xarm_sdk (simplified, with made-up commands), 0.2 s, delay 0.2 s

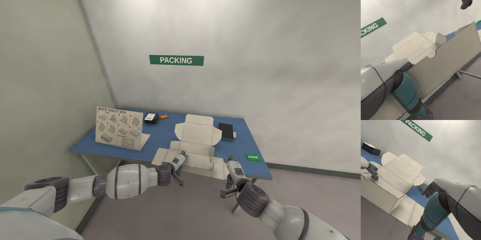R 579 -125 904, 40 6 -91, 90 13 41, 119, tips 22 -14 152, 29 127 154, 6 130 155. L 624 160 792, 39 -5 -92, -91 13 -39, 118, tips 22 8 153, 30 -130 153, 6 -130 155. Base. Head 17 36. Camera 129 25 1551, 78 23 -58, 29 -96 0
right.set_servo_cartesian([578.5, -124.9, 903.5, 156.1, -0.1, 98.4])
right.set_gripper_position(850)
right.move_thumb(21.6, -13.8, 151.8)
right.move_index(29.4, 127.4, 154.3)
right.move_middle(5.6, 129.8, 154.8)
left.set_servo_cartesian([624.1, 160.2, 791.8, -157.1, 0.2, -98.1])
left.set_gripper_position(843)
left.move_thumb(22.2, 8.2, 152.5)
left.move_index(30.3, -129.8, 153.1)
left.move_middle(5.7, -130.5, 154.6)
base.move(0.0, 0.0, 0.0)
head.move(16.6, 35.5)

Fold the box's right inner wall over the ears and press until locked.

right.set_servo_cartesian([586.5, -129.1, 899.8, 149.6, -0.2, 98.4])
right.move_thumb(21.4, -14.1, 151.7)
right.move_index(29.7, 129.3, 154.0)
right.move_middle(5.7, 130.0, 154.8)
left.set_servo_cartesian([623.7, 161.3, 781.2, -160.0, -0.3, -97.9])
left.set_gripper_position(725)
left.move_thumb(22.3, 5.7, 153.0)
left.move_index(30.4, -129.6, 153.1)
left.move_middle(5.6, -119.5, 157.0)
base.move(0.0, 0.1, 0.0)
